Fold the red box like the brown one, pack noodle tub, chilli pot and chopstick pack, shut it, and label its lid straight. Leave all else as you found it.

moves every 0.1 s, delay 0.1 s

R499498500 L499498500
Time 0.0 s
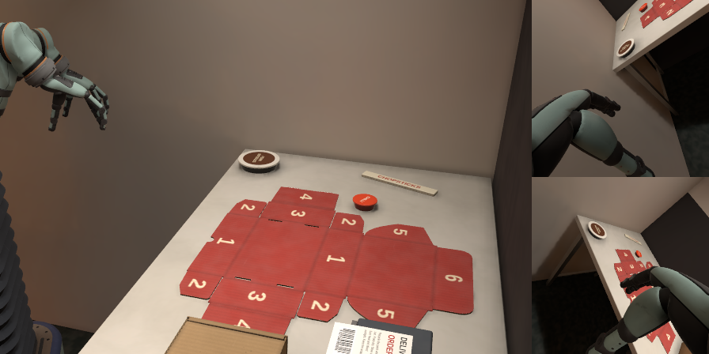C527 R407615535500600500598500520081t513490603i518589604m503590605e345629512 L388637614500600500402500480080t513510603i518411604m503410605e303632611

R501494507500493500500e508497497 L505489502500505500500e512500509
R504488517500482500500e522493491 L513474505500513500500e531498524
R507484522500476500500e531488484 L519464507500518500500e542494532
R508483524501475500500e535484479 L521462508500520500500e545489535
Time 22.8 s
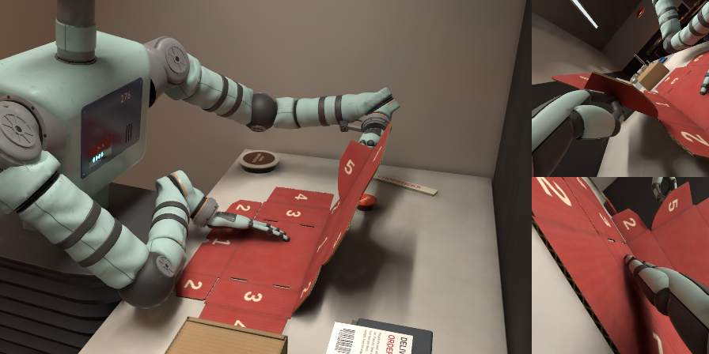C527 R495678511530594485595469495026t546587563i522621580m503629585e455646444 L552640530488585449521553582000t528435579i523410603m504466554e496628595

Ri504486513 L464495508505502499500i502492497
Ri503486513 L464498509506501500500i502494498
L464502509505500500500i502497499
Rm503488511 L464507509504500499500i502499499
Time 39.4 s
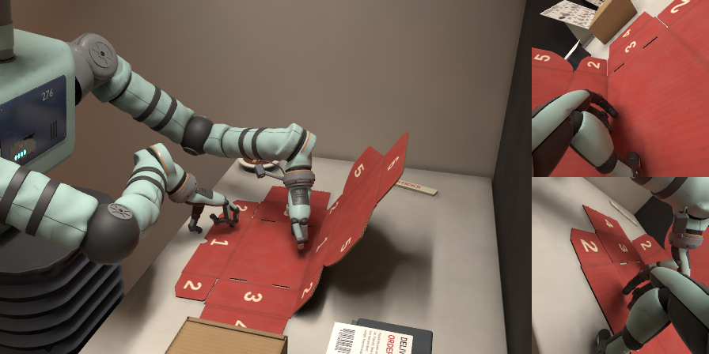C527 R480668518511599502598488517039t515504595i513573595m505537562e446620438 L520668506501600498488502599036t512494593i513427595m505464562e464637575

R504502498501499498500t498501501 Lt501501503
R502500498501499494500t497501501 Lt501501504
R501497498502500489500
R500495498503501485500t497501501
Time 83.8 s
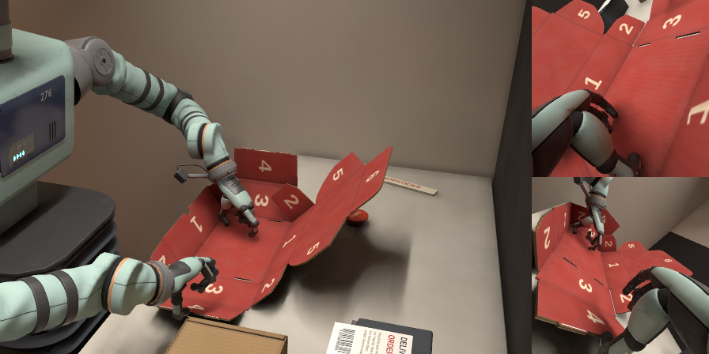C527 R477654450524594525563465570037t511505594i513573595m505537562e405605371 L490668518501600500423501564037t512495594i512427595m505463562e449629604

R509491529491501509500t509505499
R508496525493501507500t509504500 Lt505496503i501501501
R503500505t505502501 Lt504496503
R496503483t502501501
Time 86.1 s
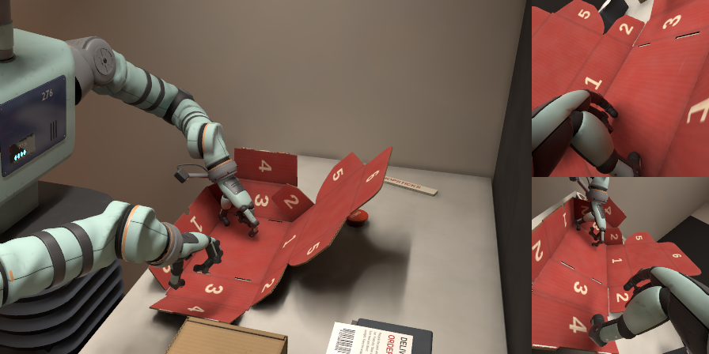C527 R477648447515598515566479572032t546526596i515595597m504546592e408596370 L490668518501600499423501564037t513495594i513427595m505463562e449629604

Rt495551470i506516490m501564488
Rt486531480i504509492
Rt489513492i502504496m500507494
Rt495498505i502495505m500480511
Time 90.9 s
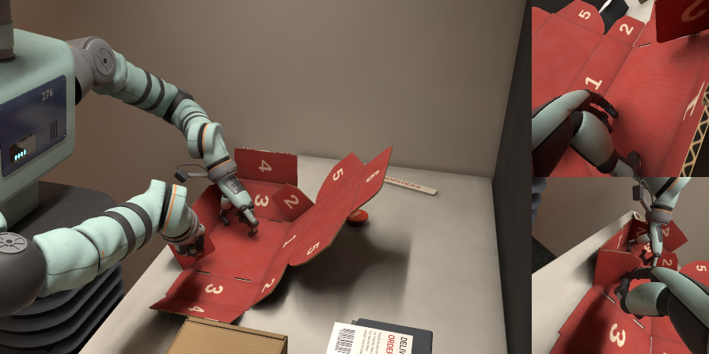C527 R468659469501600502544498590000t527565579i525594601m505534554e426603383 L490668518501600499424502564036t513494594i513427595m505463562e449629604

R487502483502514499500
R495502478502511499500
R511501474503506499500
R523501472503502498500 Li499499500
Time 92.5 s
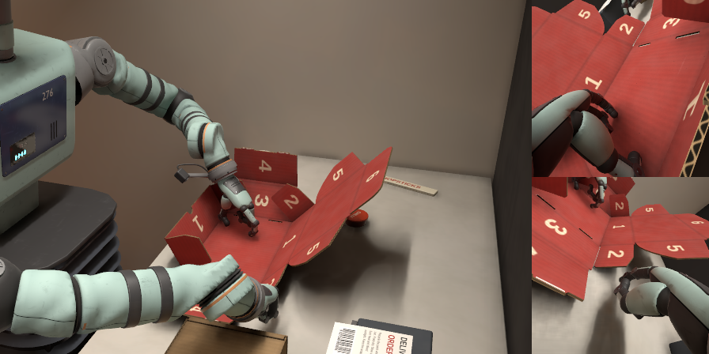C527 R504666436507599511557487581000t527565579i525592602m505534554e425608384 L490668518501600499424501564036t513494594i513427595m505463562e449629604

hold
Lt504496503
hold
R501500503500499500500
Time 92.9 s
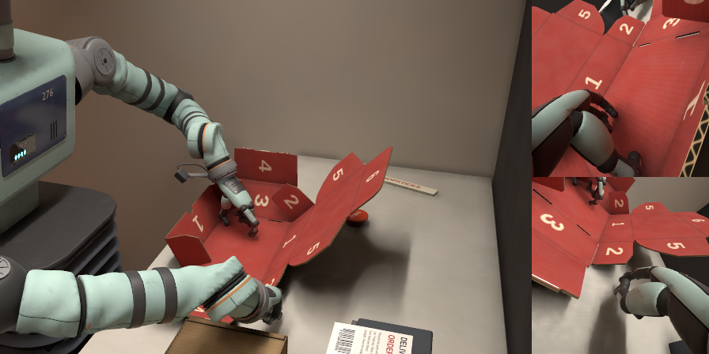C527 R504666437508599511557487581000t527565579i525592602m505534554e425608384 L490668518501600499424501564036t513494594i513427595m505463562e449629604

R504502512501499499500 Li500498501
R505503520503500498500
R495502516e500501499 Lt504497503
R484501509e493495490
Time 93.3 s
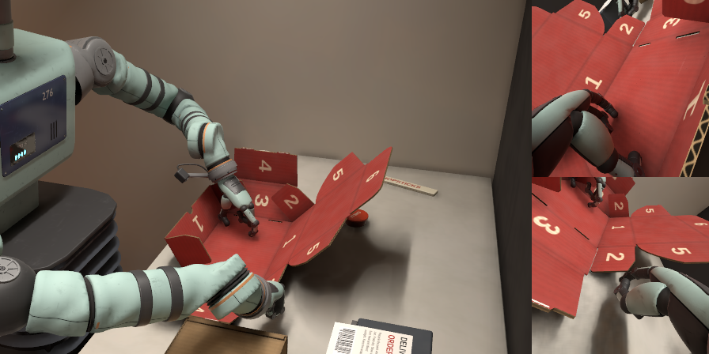C527 R504667443509599514556484581000t527565579i525592601m505534554e426610386 L490668518501600499424502564036t513494594i513427595m505463562e449629604

R478499506500499500500i499499501e489495488
R477496508500497500500e490494490
R481491512500496501500i500500501
R486486516499495501500
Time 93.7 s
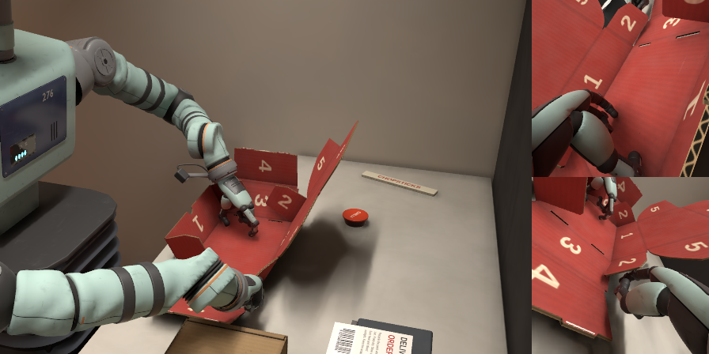C527 R494665447509599514553484583000t527565579i524592603m505534554e423606381 L490668518501600499423502564036t513494594i513427595m505463562e449629604

R491485521498495502500i501501500
R496486524496496503500i500499500
R498489526496501503500
R499492527495507503500i501502499
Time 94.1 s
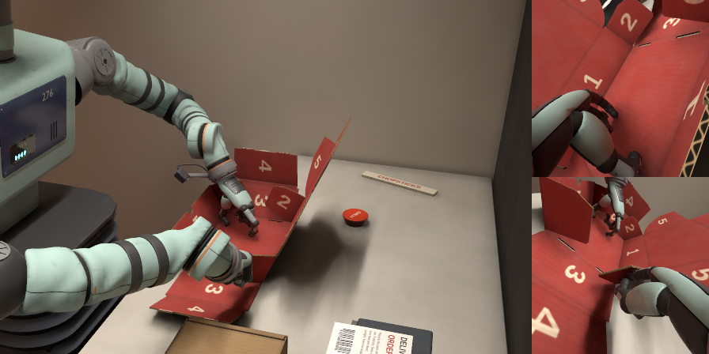C527 R492660458505600508553491585000t527565579i523589603m505534554e428601384 L490668518501600499424502564036t513494594i513427595m505463562e449629604

R499495527496512503500i501502499
R499497527497516503500i501503499
R502500527499516502500i501503498 Li499498501
R506503526500516500500i501504498
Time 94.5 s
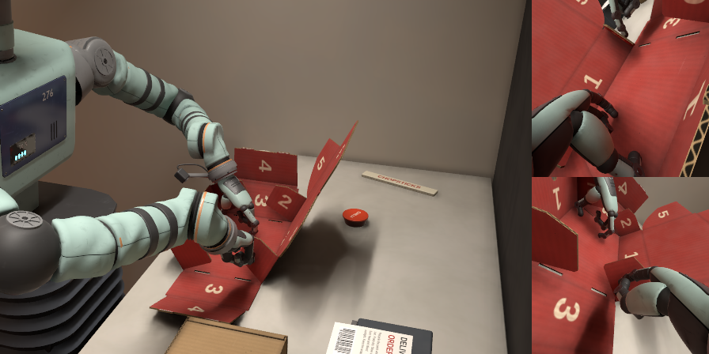C527 R492659468503600503568496573000t527565579i524589603m505534554e435598391 L490668518501600499424502564036t513494594i513427595m505463562e449629604

R510508523500515500500i501505498
R512510518500513500500
R508507510500508500500
R502501502500502500500i500502499
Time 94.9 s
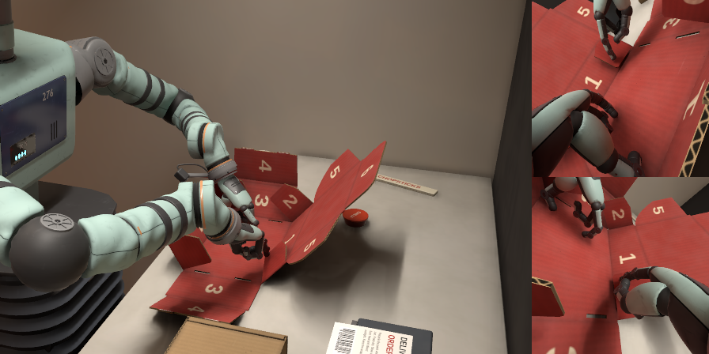C527 R496662475504600502581496559000t527565579i525594601m505534554e439603398 L490668518501600499424502565036t513494594i513427595m505463562e449629604

R495494491500494500500
R489489483500488500500i499500500
R490490478500486500500i499500500
R494494476501485500500
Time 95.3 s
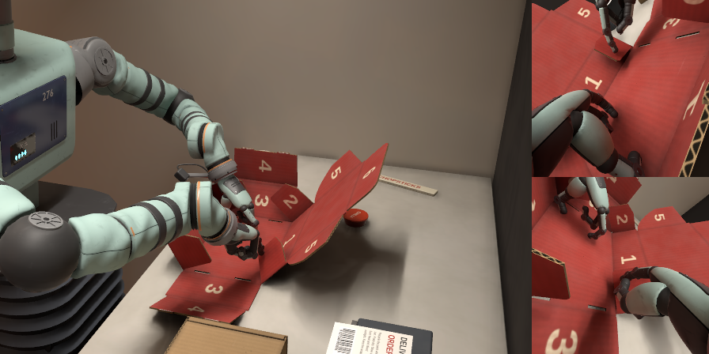C527 R492659468504600503569495572000t527565579i524594601m505534554e436598392 L490668518501600499424502565036t513494594i512427595m505463562e449629604

R499498477502485500500i500499500 Li500498501
R502500478502486499500i500499501e492492489
R502502477503487498500i500498501
R500502476504490498500
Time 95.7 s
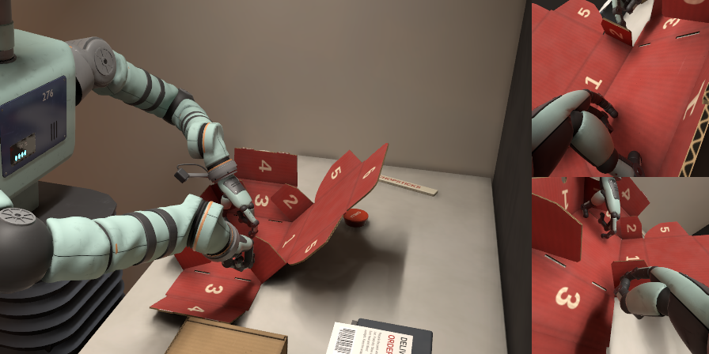C527 R492659458505600508553490584000t527565579i524593602m505534554e431596386 L490668518501600499424502564036t513494594i513427595m505463562e449630604

R489492484501498499500
R478479495498505501500
R477473503498508501500
R482471509499509501500
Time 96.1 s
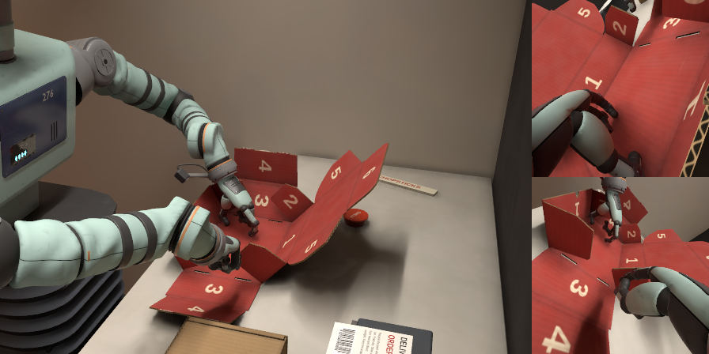C527 R484652455506600507557491581000t527565579i524592602m505534554e425589380 L490668518501600499424502564036t513494594i513427595m505463562e449630604

R486469514500509501500
R489470516500508501500
R495481511 Lt503498502
R499493505
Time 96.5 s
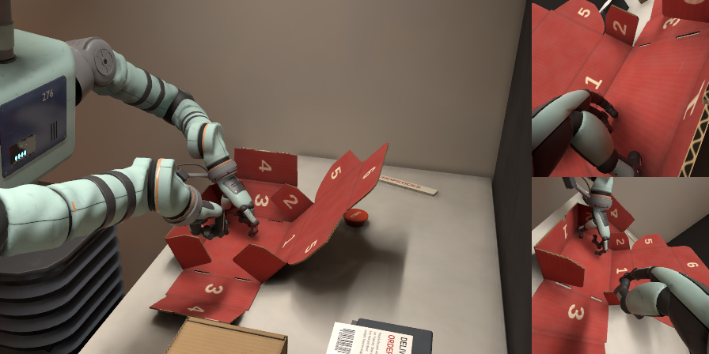C527 R479640461506600506566492575000t527565579i524592602m505534554e425582380 L490668518501600499424502564036t513494594i513427595m505463562e449630604

R501499501 Lt503498503
hold
hold
Rt500493508i499503498m500500504
Rt499465525i497509495m500507524
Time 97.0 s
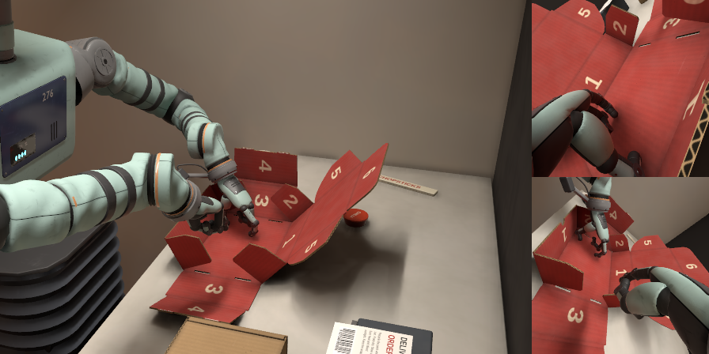C527 R479640461506600506566492575000t528565580i524592602m505534554e425582380 L490668518502600499424502564036t513494594i513427595m505463562e449630604

Rt493432524i495514491m499533541
Rt487418503i495514490m498563535
Rt489437489m499570512
Rt492464484 Lt503497503
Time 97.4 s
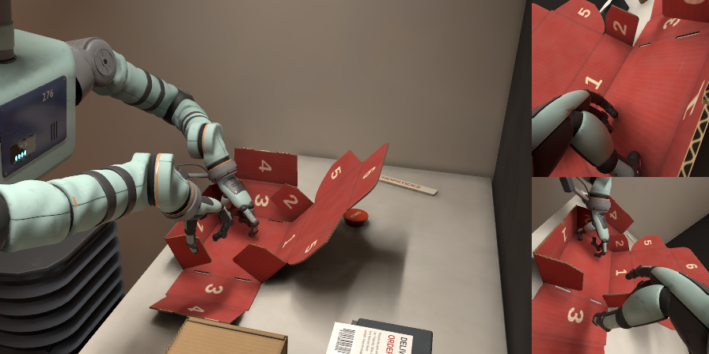C527 R479640461506600506566492575081t517484600i518608591m503590599e425582380 L490668518502600499423502564036t513494594i513427595m505463562e449630604

hold
Rt499494494
hold
Rt500499498
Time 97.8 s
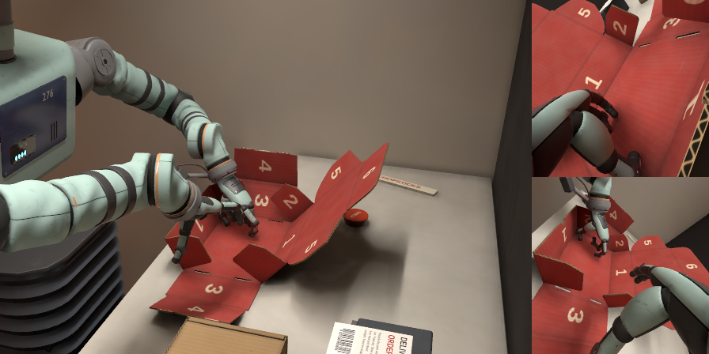C527 R479640461506600506566492575081t514469590i518610590m503610591e425582380 L490668518502600499423502564036t513494594i513427595m505463562e449630604

R501499501501502501500t498500499
R505498504510507505500t499500500
R508498507520512510500t499500500
R509498508524515512500
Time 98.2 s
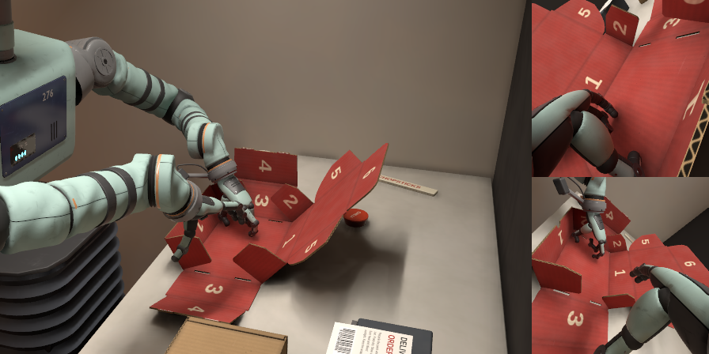C527 R481640463499598522574486566081t513469589i518610590m503610591e424585379 L490668518502600499423502564036t513494594i513427595m505463562e449630604

R509498509524515511500e495516497
R509498509524515511500
R509499509524515512500
R509499509525515511500 Lt504497503
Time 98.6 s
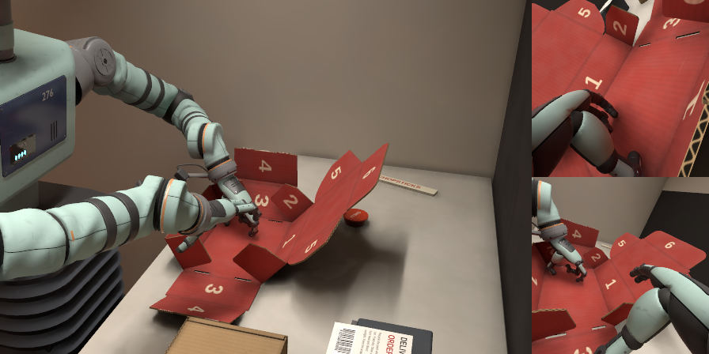C527 R484639468493585553588480543081t513469589i518610590m503610591e422593378 L490668518502600499423502564036t513494594i513427595m505463562e449630604

R508499509524515511500
R507500509524515512500
R507501510524515511500
R508500510524516511500
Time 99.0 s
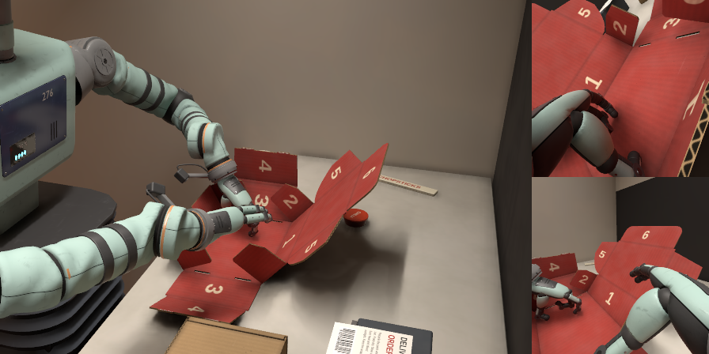C527 R487638473496558582598486514081t513469589i518610590m503610591e418611380 L490668518502600499423502564036t513494594i513427595m505463562e449629604

R507500510524516512500 Li500498502
R507501511525515512500
R507502510523514510500
R504509506514510506500
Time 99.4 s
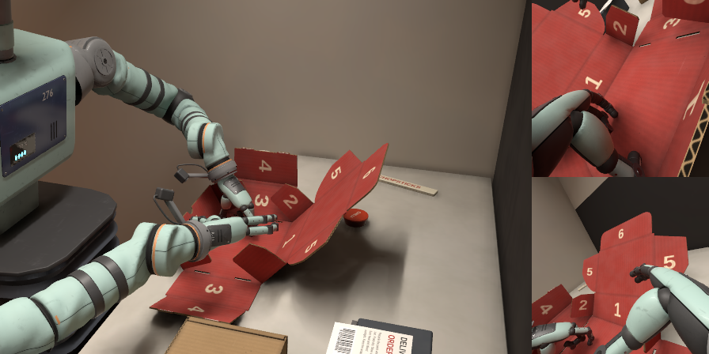C527 R491637478512521597599505487081t513469589i518610590m503610591e408637391 L490668518502600499423502564036t513494594i513427596m505463562e449630604

R502515502
R501511500
hold
hold
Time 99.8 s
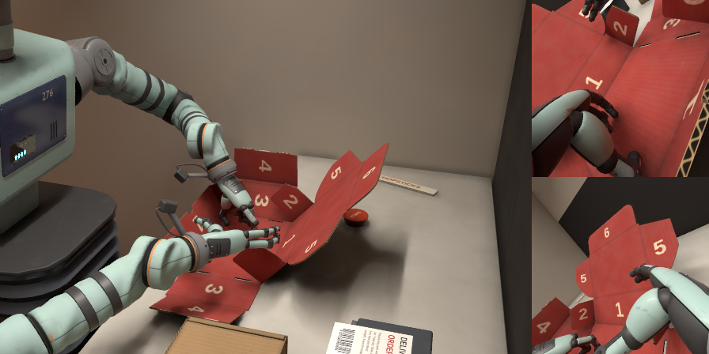C527 R491641479515517597598507483081t513469589i518610590m503610591e405641394 L490668518502600498424502564036t513494594i513427596m505463562e449630604

hold
R501504501500500501500 Li499498501
R500509501
R499511501500500501500
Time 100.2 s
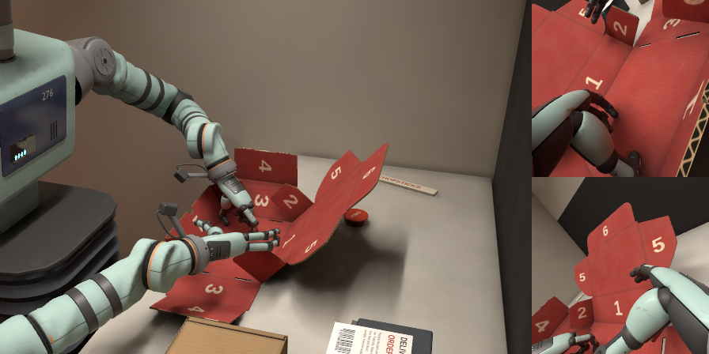C527 R491644479515517597598507483081t513469589i518610590m503610591e405642395 L490668518502600498424502564036t513494594i513427596m505463562e449630604

R499510501501500502500
R496506502
R492501503
R490499503499499500500
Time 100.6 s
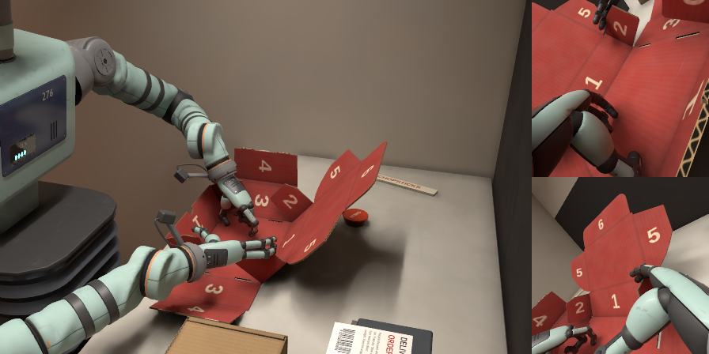C527 R489646479515516597598509483081t513469589i518610590m504611591e402643395 L490668518502600498424502565036t513494594i512427596m505463562e449630604

R489500504m499500500 Li500498501
R490501504500499500500 Li500498500
R491500504501499501500
R495500502m498499500
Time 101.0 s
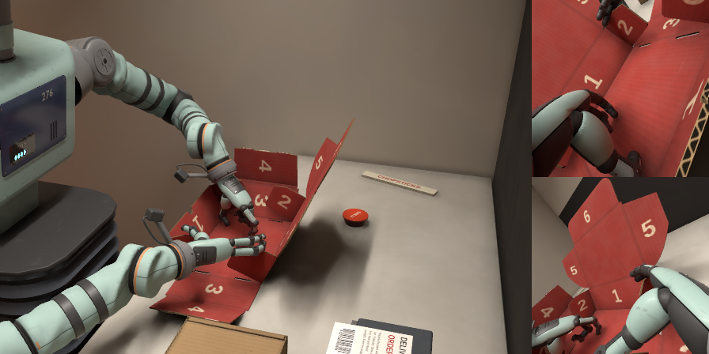C527 R484646481514517598598509485081t513469589i518610590m505612591e399645396 L490668518501600499424502564036t513494593i513426595m505463562e449629604

hold
Rm497498500
hold
L501509500
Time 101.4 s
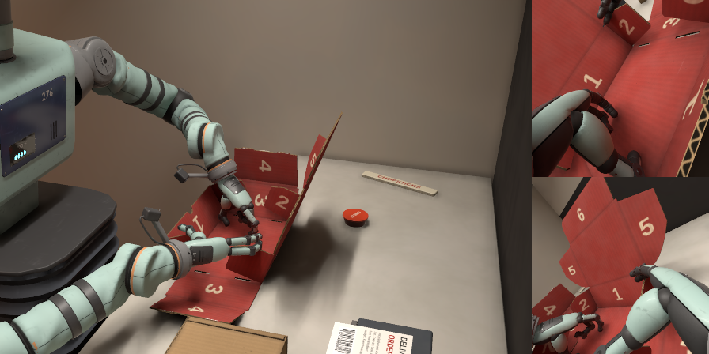C527 R483646481514517598598509485081t513469589i518610590m505610590e399645396 L490668518501600499424502564036t513494594i513426595m505463562e449629604

L501503500i500499501
Rm497500501 L501494501
Rm496500501 L500484500
L499474500t500500501i500501500
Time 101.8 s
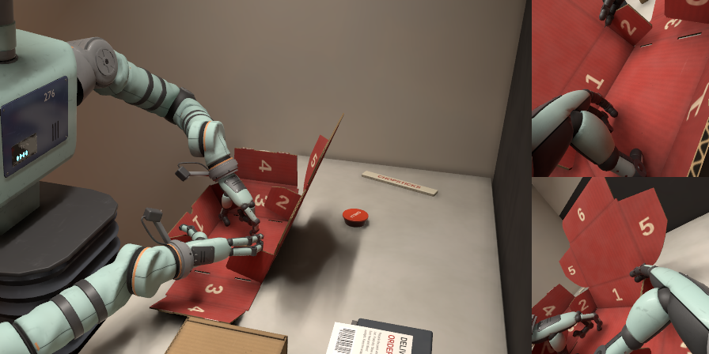C527 R484646481514517598598509485081t513469589i518610590m505611591e399645396 L490665518501600499423502564035t516492596i513425596m505463562e450628605

L498468500t497502499
L499468500t496502498
Rm496499501 L500480500t497502498
Li500501500
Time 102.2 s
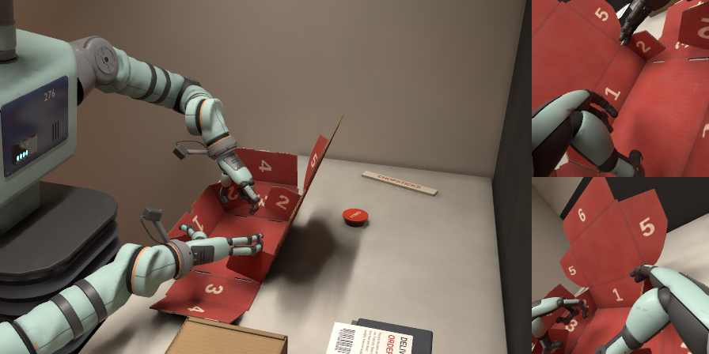C527 R484646481514517598598509485081t513469589i518610590m504611591e398645396 L490653518502600498423502564036t513494595i513426596m505463562e454622606

hold
Rm496499500
hold
Rm495500500
L498499500
hold
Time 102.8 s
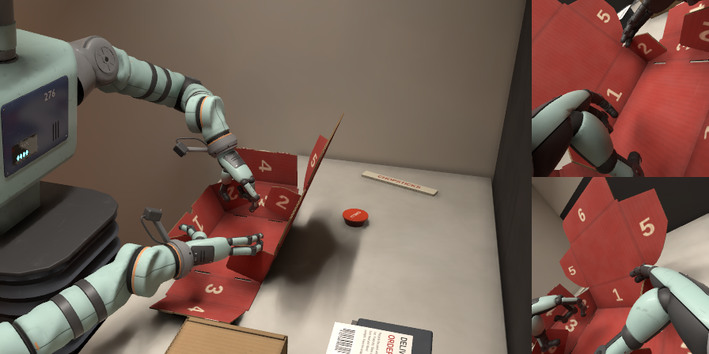C527 R484646481514517598598509485081t513469589i518610590m504611591e398645396 L490654518502600498423502564037t513494594i513427596m505463562e454621606

L499498499
Rm496499500
hold
hold
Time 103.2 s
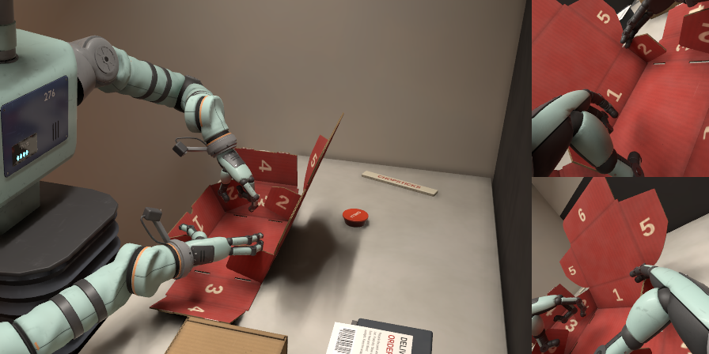C527 R484646481514517598598508485081t513469589i518610590m503611591e398645396 L490653518502600498423502564037t513494594i513427596m505463562e455621606

Lt500500501i500499501m500500501
Lt501503505i501495505m499499510
Lt502509508i503490508m499491527
Lt501513508i504487507m498467539
Lt501512504i504491503m499450531
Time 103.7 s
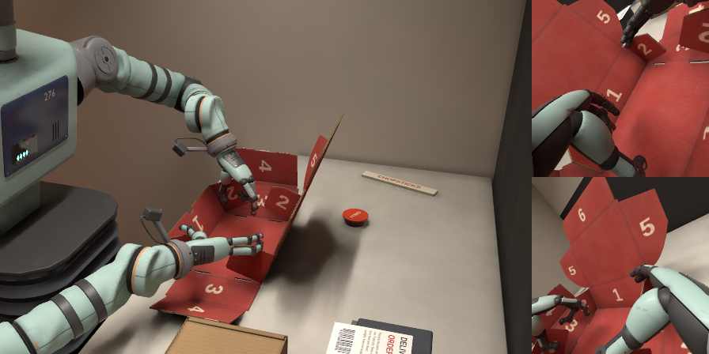C527 R484646481514517598598508485081t513469589i518610590m503611591e398645396 L490653518502600498423502564057t514503603i515415604m504454591e455621606

L499499500t499506500i503496500m499463514
Lt499503499m500478501
Lm500490500
Lm500494500
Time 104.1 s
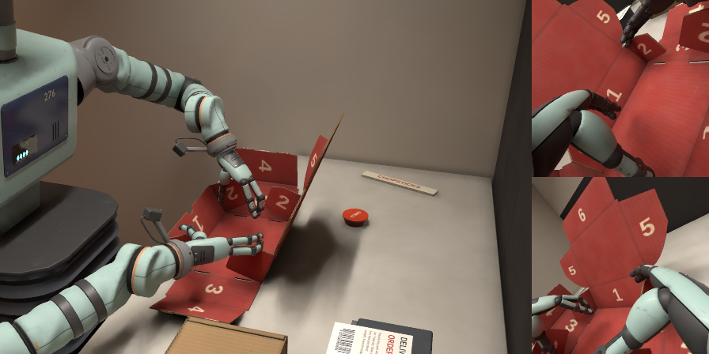C527 R484646481514517598598508485081t513469589i518610590m503611591e398645396 L490653518502600498423502564080t513510603i518413605m503413605e455621606

hold
hold
Rm496499501
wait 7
Rm495499500
hold
hold
hold
hold
L505475515498501501500
L510452530497502502500
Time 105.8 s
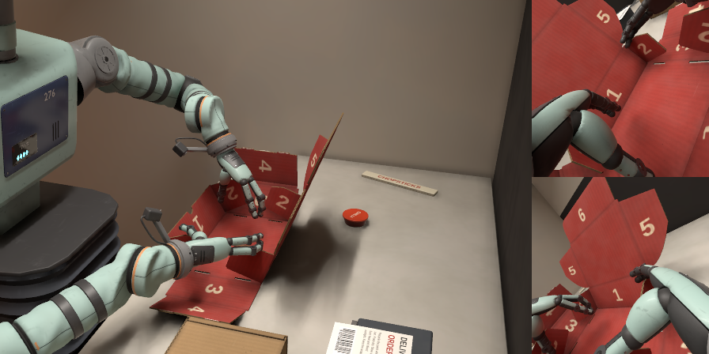C527 R484646481514517598599508485081t513469589i518610590m503611591e398645396 L490652519501600498423502564080t513511603i518412605m503411605e454617609

L509451536496502501500e483447531
L508460538496503501500e474455527
L508470539496503502500e470465522
Rm496499500 L508478539495503502500e468479518
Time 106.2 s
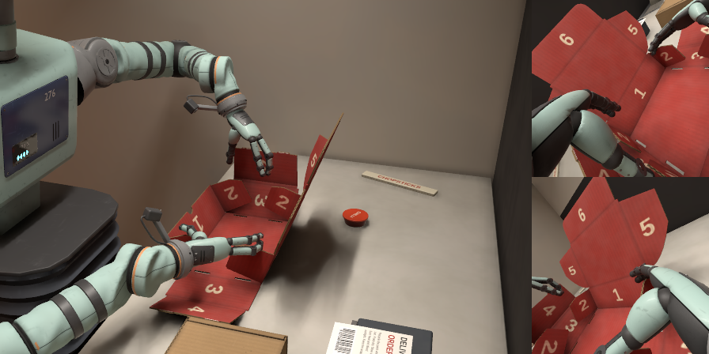C527 R484646481514517598599508485081t513469589i518610590m503611591e398645396 L496631537498600491426505567080t513511603i518412605m503411605e444596621

L508489541491506504500e467507513
L507499545486509506500e469530507
L506509549482512508500e475540501
L505517547480513508500
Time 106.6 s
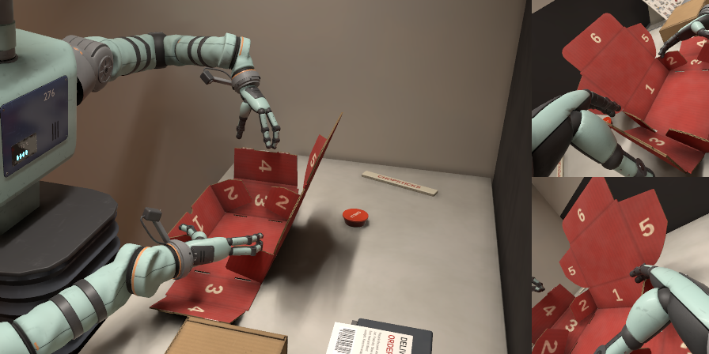C527 R484646481514517598598508485081t513469589i518610590m503610591e398646396 L499630556487595472435513575080t513511603i518412605m503411605e431606625

L502519527486509505500
L499519506
L498518497
Rm496500501 L498517496
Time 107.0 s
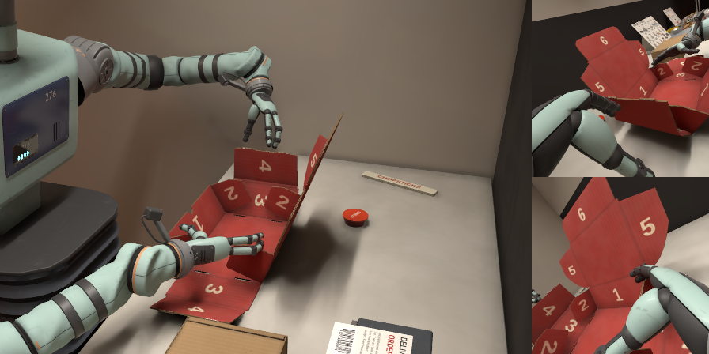C527 R484646482514517598598508485081t513469589i518610590m503610591e398646396 L500638563480590461440520578080t513511603i518412605m503411605e429615623

L498517497
L498517497
L498510498
hold
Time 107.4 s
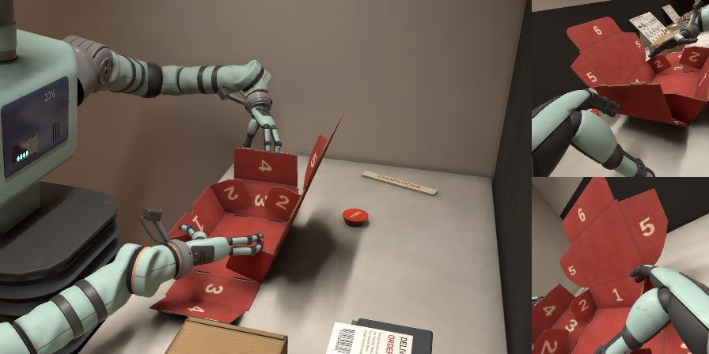C527 R484646481514517598598508485081t513469589i518610590m503611591e398646396 L499646562480590462440520578080t513511603i518412605m503411605e428619622

hold
Rm496499500
hold
hold
hold
hold
L499498499
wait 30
Rm496500500
hold
hold
hold
hold
Rm496499500
hold
hold
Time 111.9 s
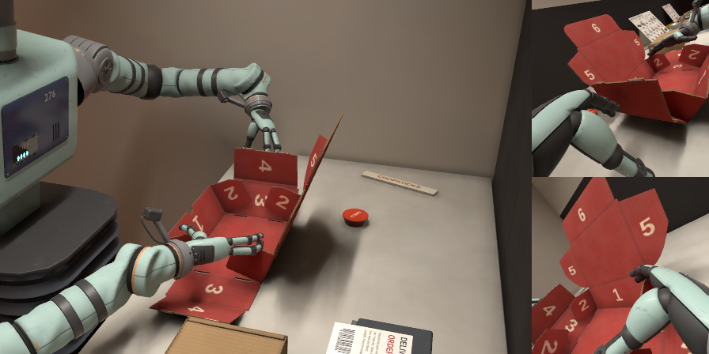C527 R484646481514517598598508485081t513469589i518610590m503611591e398646396 L499646562480590462440520578080t513511603i518412605m503411605e428618622

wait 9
L498505493
L496510487500502499500
L498505485501510495500
Rm496500501 L502499486502519491500
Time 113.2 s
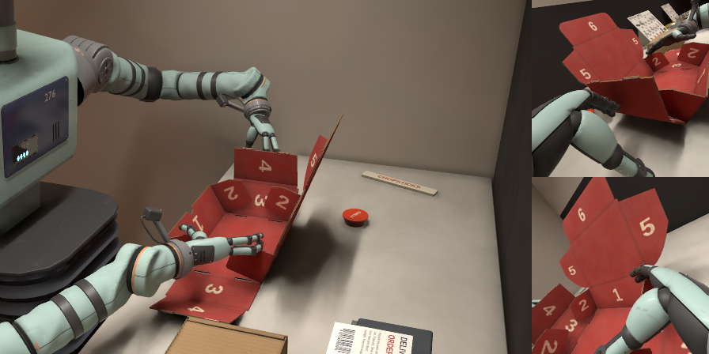C527 R484646481514517598598508485081t513469589i518610590m503611591e398646396 L498649558480591463443520580080t513511603i518412605m503411605e429621620

L504496486502523490500
L504495486502524489500
L504495485502523489500
L504495484502523489500i500498499
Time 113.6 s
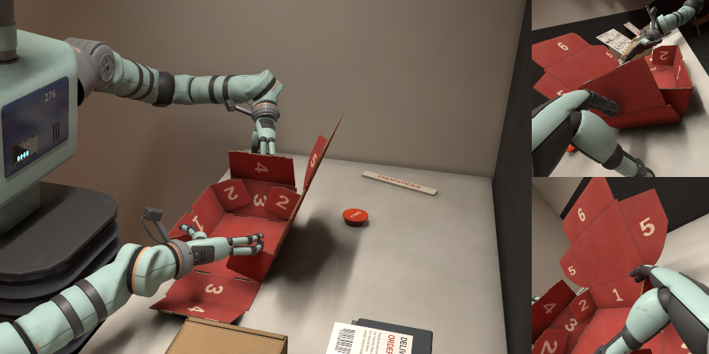C527 R484646481514517598598508485081t513469589i518610590m504611591e398646396 L500648553484594472478525594080t513511603i518412605m503411605e441622615

L505495483502523489500
Rm496499500 L505495484501522490500i500497499
L502496490501513494500
L500497496501504498500i500498499m500499500
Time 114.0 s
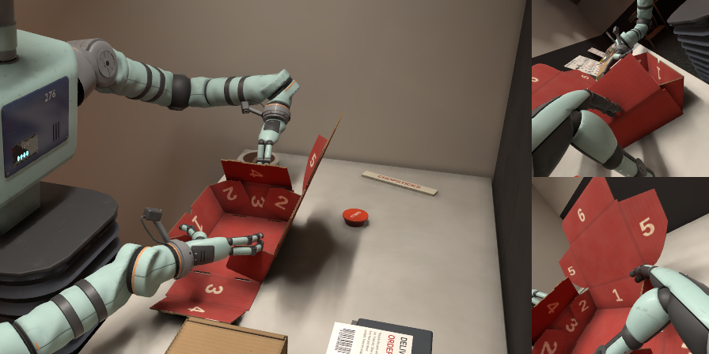C527 R484646481514517598598508485081t513469589i518610590m504611591e398646396 L503646546490597478514524596080t513511603i518412605m503411605e450621609

Rm495499500
hold
R499500500 L499499500
hold
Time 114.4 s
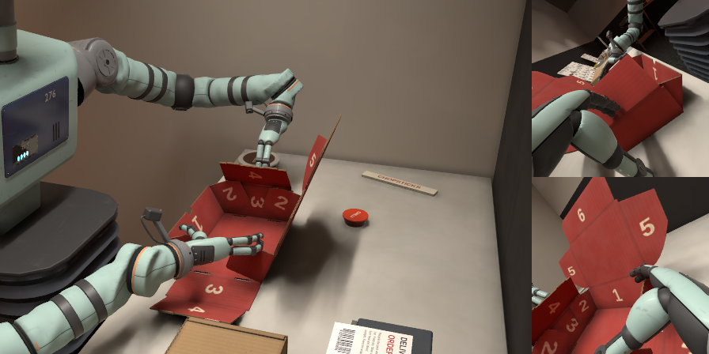C527 R484646482514517598598508485081t513469589i518610590m503611591e398646396 L503646546490597478515523596080t513511603i518411604m503410605e450621609

hold
hold
hold
hold
Lm500499499
hold
hold
hold
Lm500500501
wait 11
Rm496500500
Lm500500499
hold
hold
hold
hold
Lm500500501
Rm496499500
hold
hold
hold
hold
hold
hold
hold
hold
Rm496500501
hold
hold
hold
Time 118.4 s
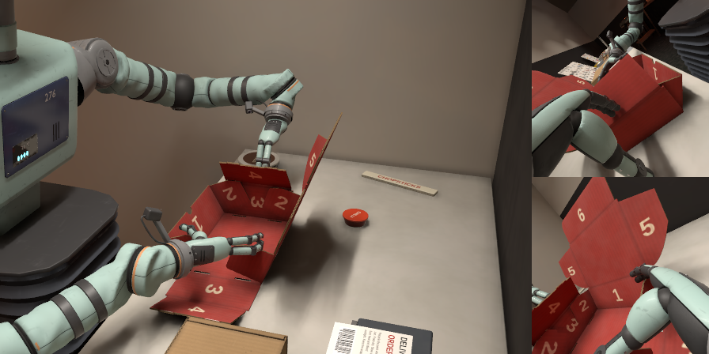C527 R484646482514517598598508485081t513469589i518610590m503611591e398646396 L503646546490597478515523596080t513511603i518411604m503410605e450621609

Lm500499499
Rm496499500
hold
hold
Rm496499500 Lm500500501
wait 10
Lm500500499
hold
hold
hold
R498501500
R493502503
R489503505500502501500
